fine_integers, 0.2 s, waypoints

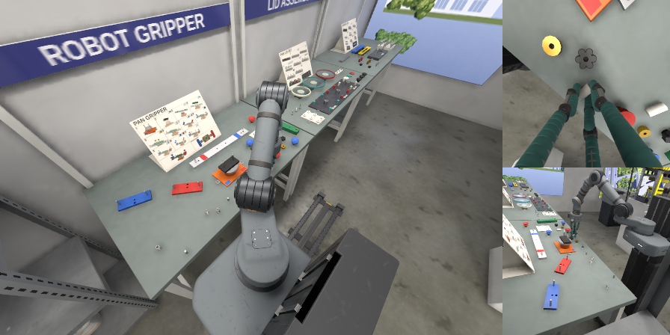R 374 -429 16, 0 -1 -100, 100 6 0, 23. Base. Camera -7 113 792, 44 -46 -77, -73 -69 0
37414,-42864,1639,21459,22901,-81,2322,0,0,0

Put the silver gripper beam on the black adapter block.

37423,-42894,1268,21452,22889,-99,1365,-1,16,-1
